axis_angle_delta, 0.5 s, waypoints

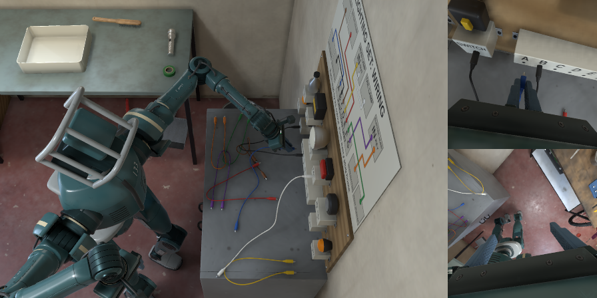R 322 -252 1340, 0 0 -100, 0 -100 0, 110. L 469 519 1013, 52 24 -82, 44 -90 1, 11. Base. Camera 671 -365 2421, -26 46 -85, 88 47 -1

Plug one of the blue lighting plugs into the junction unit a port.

right position: 0.0 0.0 0.0
left position: 2.1 1.7 0.2; gripper: 0.0
base: 0.0 0.0 0.0
